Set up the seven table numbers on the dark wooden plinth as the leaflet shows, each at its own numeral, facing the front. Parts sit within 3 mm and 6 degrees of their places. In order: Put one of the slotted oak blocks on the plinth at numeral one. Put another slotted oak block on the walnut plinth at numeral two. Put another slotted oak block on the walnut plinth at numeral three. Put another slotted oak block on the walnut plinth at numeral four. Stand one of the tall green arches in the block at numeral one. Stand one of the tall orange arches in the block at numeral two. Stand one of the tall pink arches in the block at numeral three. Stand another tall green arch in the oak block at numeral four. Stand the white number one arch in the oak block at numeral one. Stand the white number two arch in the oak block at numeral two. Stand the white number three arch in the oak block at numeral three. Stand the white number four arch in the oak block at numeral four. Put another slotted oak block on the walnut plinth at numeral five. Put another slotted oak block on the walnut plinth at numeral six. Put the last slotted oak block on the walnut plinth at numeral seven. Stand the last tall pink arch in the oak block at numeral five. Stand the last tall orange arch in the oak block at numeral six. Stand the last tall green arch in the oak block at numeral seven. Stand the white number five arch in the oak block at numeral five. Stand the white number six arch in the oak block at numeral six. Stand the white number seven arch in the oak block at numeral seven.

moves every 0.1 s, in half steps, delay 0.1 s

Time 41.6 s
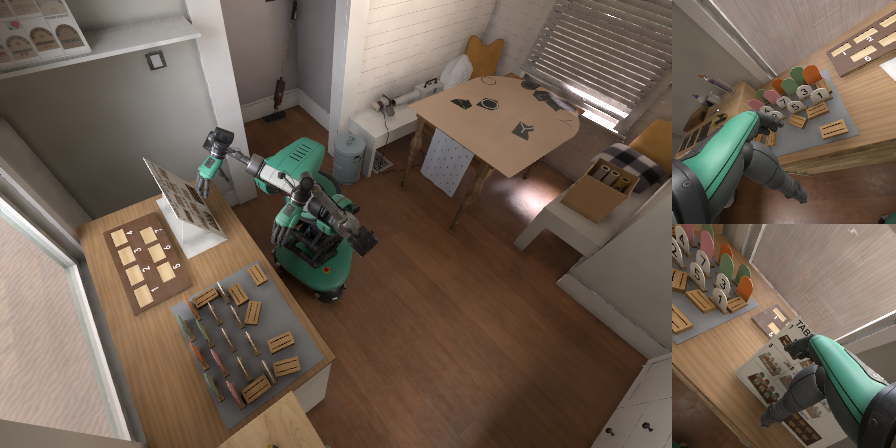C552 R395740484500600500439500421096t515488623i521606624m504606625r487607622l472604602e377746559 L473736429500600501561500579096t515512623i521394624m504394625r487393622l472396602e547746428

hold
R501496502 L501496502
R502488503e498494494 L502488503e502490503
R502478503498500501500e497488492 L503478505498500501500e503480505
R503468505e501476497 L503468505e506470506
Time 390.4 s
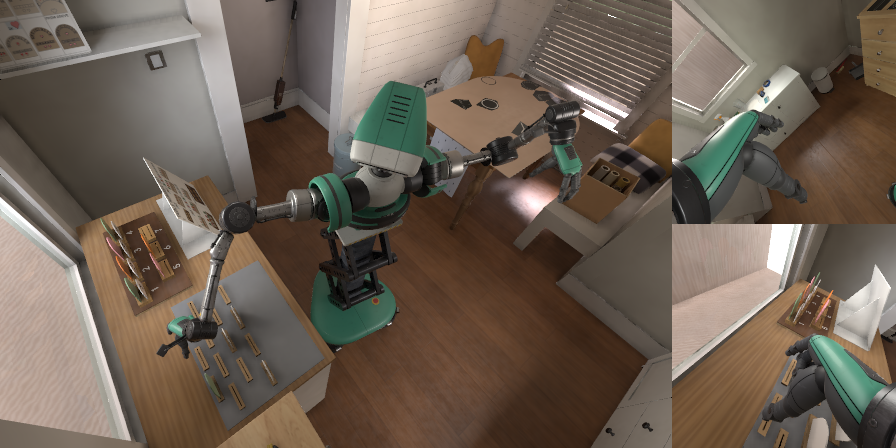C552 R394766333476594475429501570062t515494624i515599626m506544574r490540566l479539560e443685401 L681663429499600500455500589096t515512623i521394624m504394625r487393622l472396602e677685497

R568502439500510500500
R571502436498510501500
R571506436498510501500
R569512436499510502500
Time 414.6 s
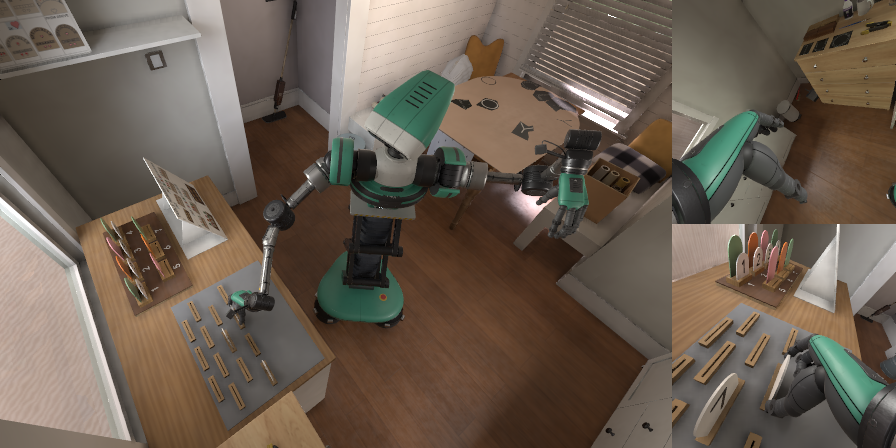C552 R428791370473594478439501579049t515503625i515590626m506544567r490541559l478541554e466732443 L667663397499600500505500600096t515512623i521394624m504394625r487393622l472396602e697685458

R465466536500500503500
R445476556501500504500
R434480564501502504500
R433482566501502504500e459468558
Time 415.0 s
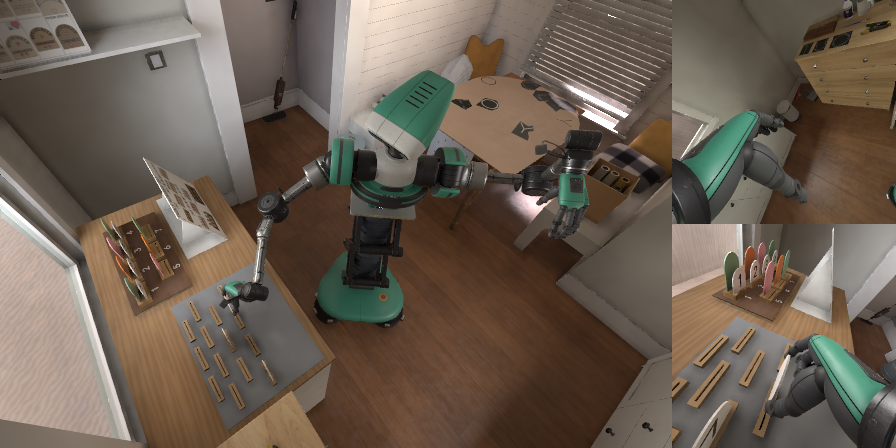C552 R420784378471593478439499579049t515503625i515590626m506544567r490541559l478541554e459728451 L667663397499600500505500600096t515512623i521394624m504394625r487393622l472396602e697685458

R435484566501500504500
R437484564501500504500
R444486557
R452488548501500501500
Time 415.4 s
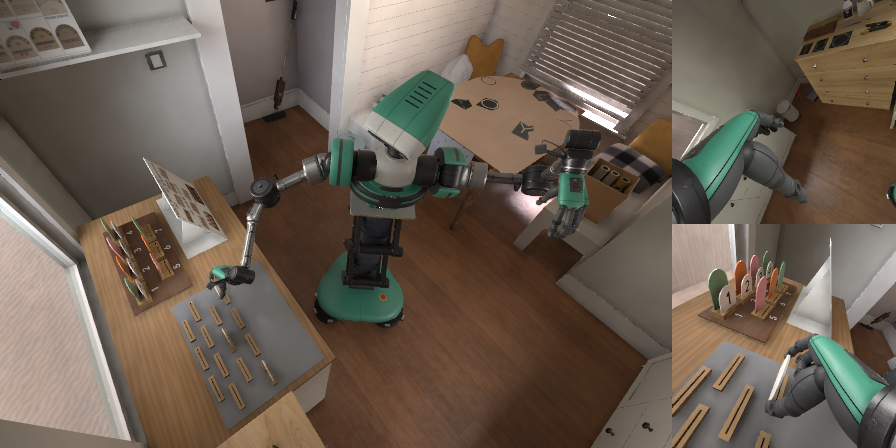C552 R406781392468592479439497580049t515503625i515590626m506544567r490541559l478541554e451721464 L667663397499600500505500600096t515512623i521394624m504394625r487393622l472396602e697685458

R465492536501500501500
R478494523
R490496510
hold
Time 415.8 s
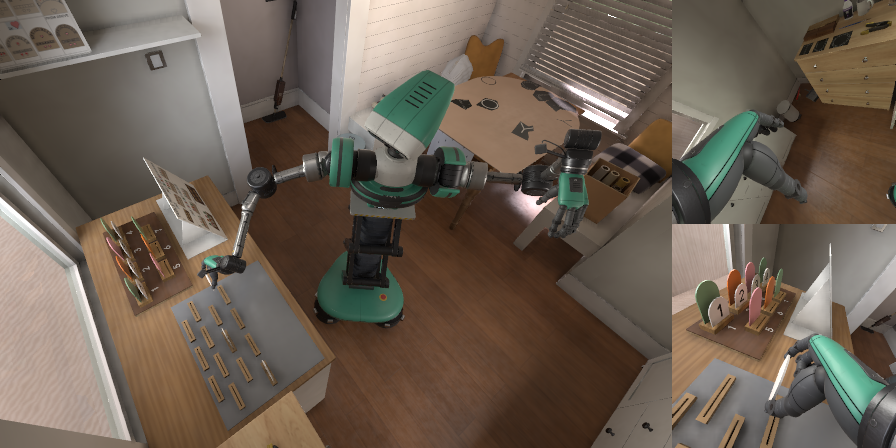C552 R398779400467592479439496579049t515503625i515590626m506544567r490541559l478541554e448717470 L667663397499600500505500600096t515512623i521394624m504394625r487393622l472396602e697685458

hold
B501496500
B505484500
B510469501
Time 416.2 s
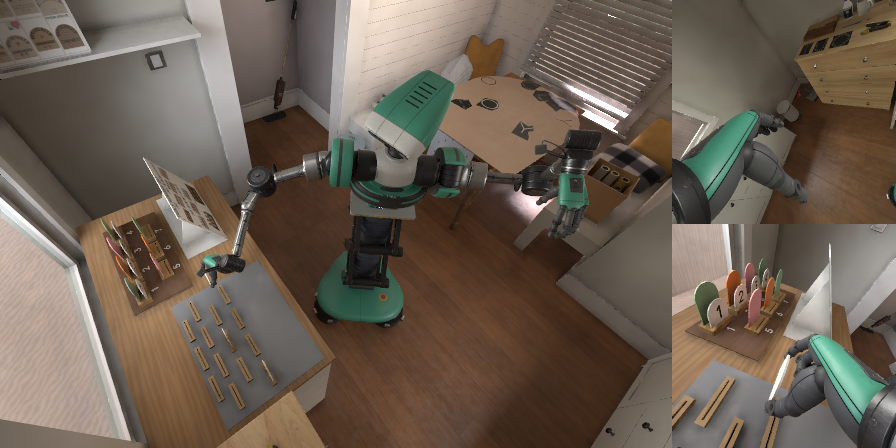C552 R397778401467592480439496580049t515503625i515590626m506544567r490541559l478541554e447716470 L667663397499600500505500600096t515512623i521394624m504394625r487393622l472396602e696685458

R489510497500500500500 B513459502
B514457502
B512462501
B508475501
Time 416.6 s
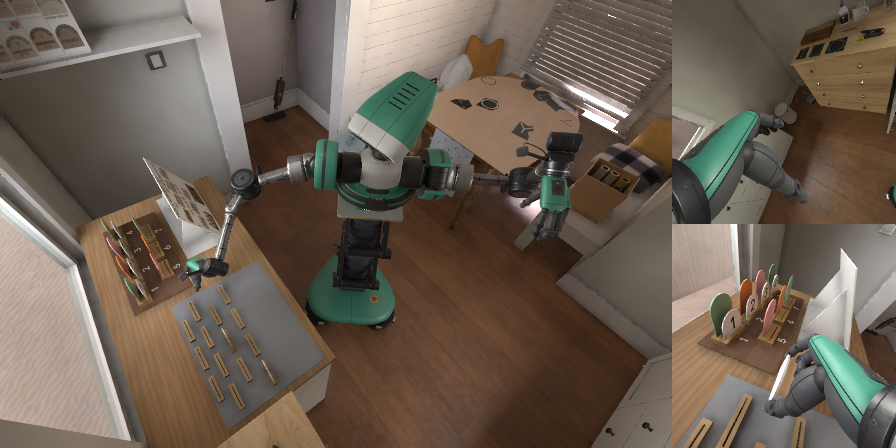C552 R381779395466592479439496579049t515503625i515590626m506544567r490541559l478541554e431716465 L650662393499600500504500600096t515512623i521394624m504394625r487393622l472396602e681685454

hold
hold
hold
hold
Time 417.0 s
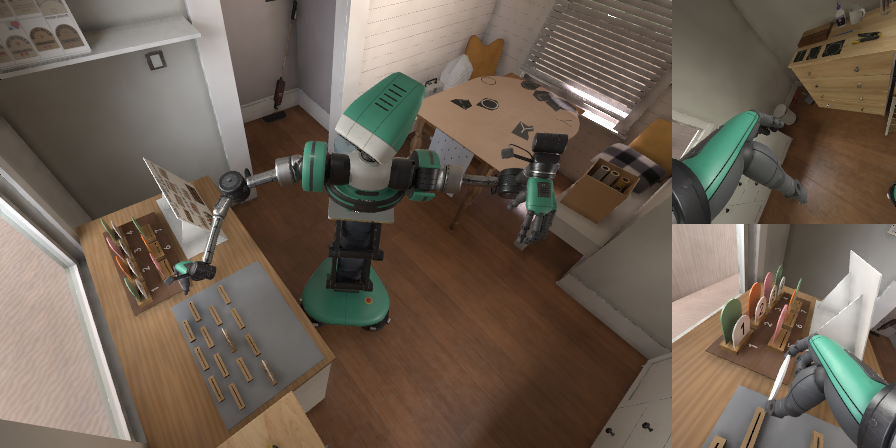C552 R374780393467592479439496579049t515503625i515590626m506544567r490541559l478541554e425716463 L643662391500600500504500600096t515512623i521394624m504394625r487393622l472396602e674685453

hold
hold
hold
hold
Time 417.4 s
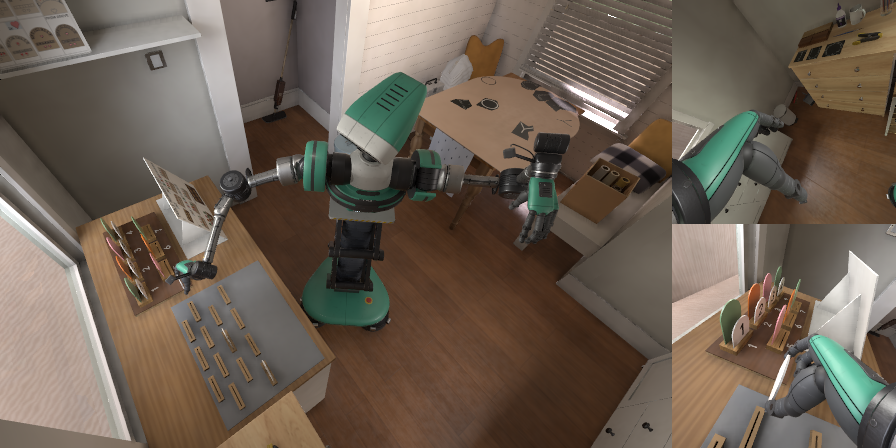C552 R374779393467592479439496579049t515503625i515590626m506544567r490541559l478541554e425716463 L643662391500600500504500600096t515512623i521394624m504394625r487393622l472396602e674685453

hold
hold
R486502511
R470502527501500501500
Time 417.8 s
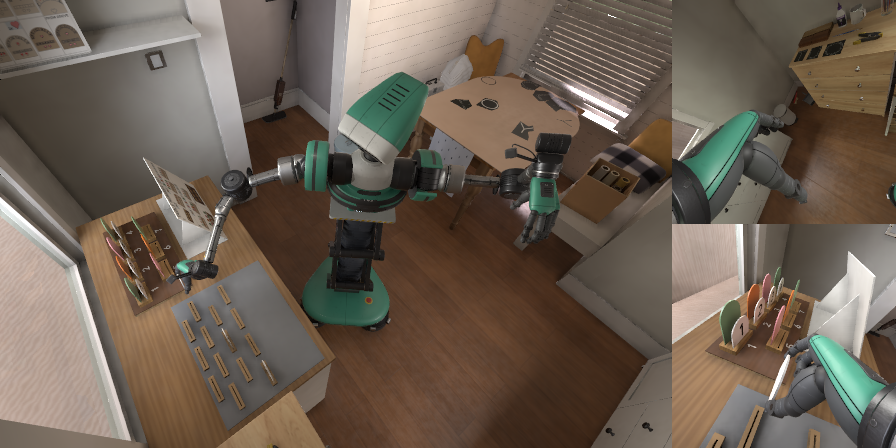C552 R376778393466592479439495579049t515503625i515590626m506544567r490541559l478541554e425716463 L645663392499600500504500600096t515512623i521394624m504394625r487393622l472396602e674685453

R456500544500500503500
R446500557500500503500
R439498567501500504500
R435500571501500504500
